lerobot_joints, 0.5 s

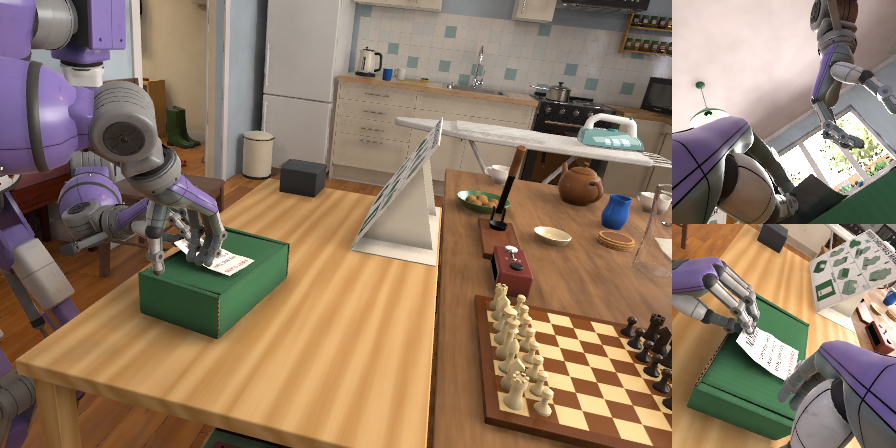R joints 94 49 -74 90 96 -64 -41, 527 -166 912, -3 -9 -100, 27 96 -9, 47, tips 15 15 125, 21 78 125, 4 78 125, -12 78 122. L joints 23 6 -51 96 71 53 -76, 464 -39 880, 93 -1 -36, -36 0 -93, 0, tips 15 -43 123, 21 -54 124, 4 -53 125, -13 -49 121. Torso joints 437. Base. Camera 879 -705 1230, -22 91 -36, 96 27 11
{"right_j1.pos": 93.7, "right_j2.pos": 49.1, "right_j3.pos": -73.7, "right_j4.pos": 89.5, "right_j5.pos": 96.0, "right_j6.pos": -64.4, "right_j7.pos": -40.6, "right_grip.pos": 49, "right_thumb_x.pos": 14.9, "right_thumb_y.pos": 15.4, "right_thumb_z.pos": 124.6, "right_index_x.pos": 20.8, "right_index_y.pos": 77.7, "right_index_z.pos": 125.5, "right_middle_x.pos": 4.1, "right_middle_y.pos": 77.9, "right_middle_z.pos": 125.0, "right_ring_x.pos": -12.4, "right_ring_y.pos": 78.5, "right_ring_z.pos": 121.6, "left_j1.pos": 22.5, "left_j2.pos": 6.2, "left_j3.pos": -51.5, "left_j4.pos": 95.7, "left_j5.pos": 71.2, "left_j6.pos": 53.0, "left_j7.pos": -76.5, "left_grip.pos": 0, "left_thumb_x.pos": 15.3, "left_thumb_y.pos": -42.6, "left_thumb_z.pos": 123.2, "left_index_x.pos": 20.7, "left_index_y.pos": -53.7, "left_index_z.pos": 124.4, "left_middle_x.pos": 4.3, "left_middle_y.pos": -53.4, "left_middle_z.pos": 125.2, "left_ring_x.pos": -12.6, "left_ring_y.pos": -49.4, "left_ring_z.pos": 120.7, "t1.pos": 436.8, "forward.pos": 0.0, "left.pos": 0.0, "turn_left.pos": 0.0}

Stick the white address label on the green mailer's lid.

{"right_j1.pos": 93.7, "right_j2.pos": 49.1, "right_j3.pos": -73.7, "right_j4.pos": 89.5, "right_j5.pos": 96.0, "right_j6.pos": -64.4, "right_j7.pos": -40.6, "right_grip.pos": 49, "right_thumb_x.pos": 15.4, "right_thumb_y.pos": 15.9, "right_thumb_z.pos": 123.8, "right_index_x.pos": 20.8, "right_index_y.pos": 77.8, "right_index_z.pos": 126.1, "right_middle_x.pos": 4.1, "right_middle_y.pos": 77.5, "right_middle_z.pos": 125.2, "right_ring_x.pos": -12.5, "right_ring_y.pos": 78.3, "right_ring_z.pos": 121.6, "left_j1.pos": 22.5, "left_j2.pos": 6.0, "left_j3.pos": -51.4, "left_j4.pos": 95.8, "left_j5.pos": 71.3, "left_j6.pos": 52.7, "left_j7.pos": -76.9, "left_grip.pos": 0, "left_thumb_x.pos": 16.0, "left_thumb_y.pos": -51.1, "left_thumb_z.pos": 119.5, "left_index_x.pos": 20.3, "left_index_y.pos": -47.0, "left_index_z.pos": 121.7, "left_middle_x.pos": 4.5, "left_middle_y.pos": -49.6, "left_middle_z.pos": 123.5, "left_ring_x.pos": -12.0, "left_ring_y.pos": -49.3, "left_ring_z.pos": 120.3, "t1.pos": 436.8, "forward.pos": 0.0, "left.pos": -0.2, "turn_left.pos": 0.0}
